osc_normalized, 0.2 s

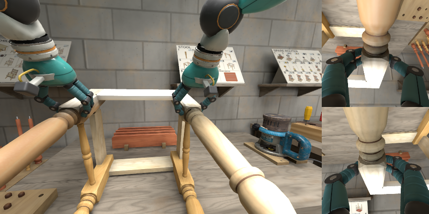R 557 -129 1014, 54 3 -84, -3 100 2, 45, tips 0 -37 145, 12 26 146, -12 26 147. L 547 210 1019, 53 3 -85, -3 100 1, 46, tips 0 31 145, 12 -32 146, -12 -32 146. Base. Head -5 10. Camera 201 -8 1084, 98 -9 -17, -9 -100 0

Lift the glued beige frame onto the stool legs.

[-0.003, 0.002, -0.001, -0.021, -0.003, 0.007, 0.52, 0.000, 0.000, 0.000, 0.000, 0.000, 0.000, 0.000, 0.000, 0.000, 0.005, 0.003, -0.023, -0.022, 0.009, 0.000, 0.51, 0.000, 0.000, 0.000, 0.000, 0.000, 0.000, 0.000, 0.000, 0.000, 0.000, 0.000, 0.000, 0.000, 0.000]
